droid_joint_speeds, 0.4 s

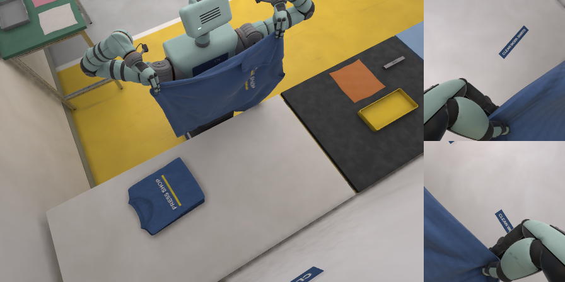R joints 116 147 -37 145 156 -81 45, 196 -280 1342, 49 -1 -87, 83 30 47, 0, tips 10 31 105, 18 39 104, 3 39 105. L joints 15 93 80 140 157 -114 88, 196 261 1343, 44 -16 -88, -83 30 -47, 0, tips 13 -29 105, 18 -41 105, 4 -40 106. Torso joints 296. Base. Camera 727 -313 2051, -33 15 -93, 47 88 -3

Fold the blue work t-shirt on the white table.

[0.11, -0.03, 0.12, -0.08, 0.14, -0.19, 0.10, 1.00, 0.000, 0.000, 0.000, 0.000, 0.000, 0.000, 0.000, 0.000, 0.000, -0.11, 0.07, 0.27, -0.08, 0.11, -0.05, 0.04, 1.00, 0.000, 0.000, 0.000, 0.000, 0.000, 0.000, 0.000, 0.000, 0.000, -0.078, 0.000, 0.000, 0.000]
